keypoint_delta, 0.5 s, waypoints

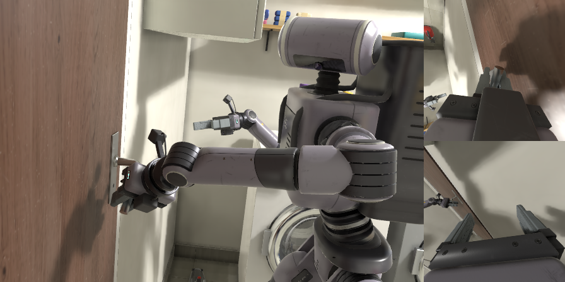R 4 280 1506, -77 7 -63, -60 26 76, 94. L -147 324 825, -57 59 58, -82 -40 -41, 22. Camera 1278, 2 22 98, 100 -10 0

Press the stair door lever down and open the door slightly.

R500500501 L638487456551532516516516487
